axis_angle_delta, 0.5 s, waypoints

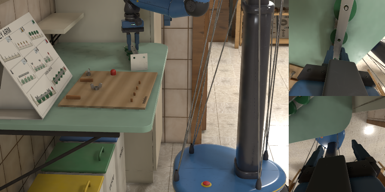R 271 -177 130, 0 0 -100, -4 -100 0, 94. L 419 17 54, 0 0 -100, -97 -24 0, 24. Base. Camera 176 1997 597, 9 -93 -36, -100 -9 -2

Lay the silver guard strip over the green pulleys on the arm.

left position: 0.0 0.0 -1.5; rotation: -0.86 -0.44 -0.27 0.2; gripper: 1.4
base: 0.0 0.0 0.0
